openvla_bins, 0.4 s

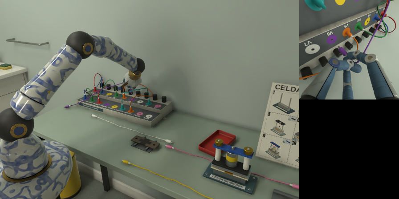R -104 -73 1352, -19 32 93, -23 -93 27, 8, tips 0 21 117, 7 -2 141, -8 -3 141. Base. Camera 626, -5 -91 -41

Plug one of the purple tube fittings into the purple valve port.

130 145 134 135 127 130 16 128 128 128 128 128 128 128 128 128 128 128 128
